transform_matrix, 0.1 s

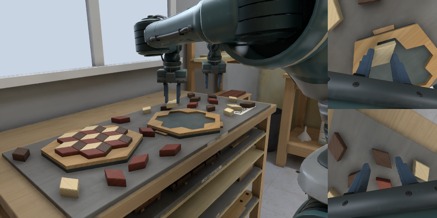R 649 -346 83, 13 -11 -99, -64 -77 1, 51. L 557 -6 82, 0 0 -100, -75 -66 -1, 35. Base. Camera -160 575 314, 77 -58 -28, -61 -80 -2
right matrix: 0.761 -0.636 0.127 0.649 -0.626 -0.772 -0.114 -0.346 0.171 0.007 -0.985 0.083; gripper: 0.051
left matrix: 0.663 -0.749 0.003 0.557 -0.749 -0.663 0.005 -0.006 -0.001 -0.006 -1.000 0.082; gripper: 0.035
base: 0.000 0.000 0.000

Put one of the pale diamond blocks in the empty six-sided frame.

right matrix: 0.761 -0.636 0.127 0.649 -0.626 -0.772 -0.114 -0.346 0.171 0.007 -0.985 0.078
left matrix: 0.663 -0.749 -0.001 0.554 -0.749 -0.663 -0.007 -0.006 0.004 0.005 -1.000 0.080; gripper: 0.000
